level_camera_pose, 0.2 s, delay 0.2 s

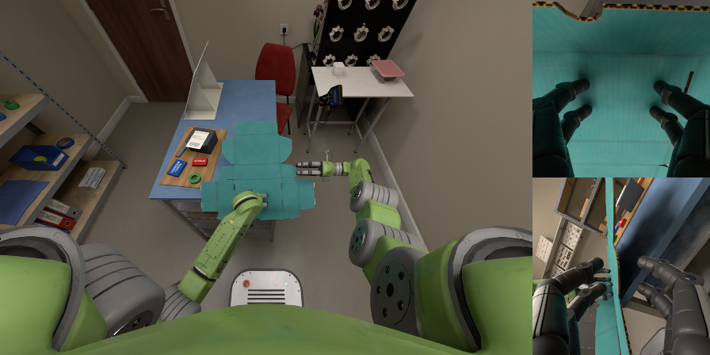R 150 661 472, -99 13 9, 16 85 50, 40, tips 18 -28 146, 18 27 147, -18 28 146, -18 -27 146. L -59 715 347, 0 86 51, -100 2 -2, 75, tips 18 46 147, 18 -46 146, -18 -46 146, -18 46 146. Base. Head 0 57. Camera 1569, 0 84 54, 100 0 0
R537665368401513509516585550040t500500500i500500500m500500500r500500500 L485679337500586551400502498075t500500500i500500500m500500500r500500500 B500500500 E500500

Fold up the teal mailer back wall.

R518665368402520496516585550040i500499500 L485681338499586550400500497082t500501500i500493501m500498500r500496501
